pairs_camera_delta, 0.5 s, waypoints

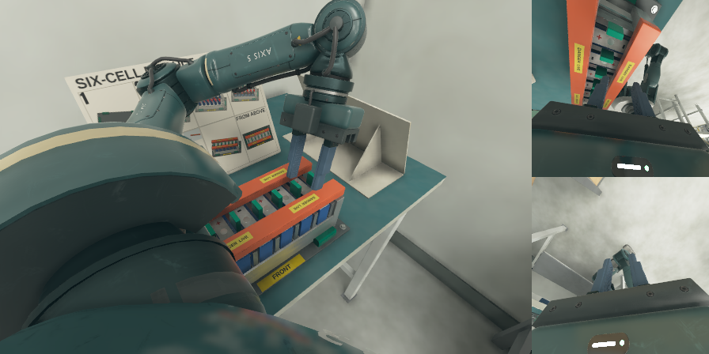R 435 332 107, 0 74 67, 9 67 -74, 29. L 65 -2 390, -16 91 39, 71 38 -59, 40. Base. Head 55 42. Camera 426, 0 -74 -67

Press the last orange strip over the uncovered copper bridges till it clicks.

R: position x=+0 y=+0 z=+0 | L: position x=+24 y=-47 z=+28 rotation rx=+20.0 ry=-11.5 rz=-18.3 | base forward=+0 left=+0 turn_left=+0.0 | head pan=-0.1 tilt=+0.0
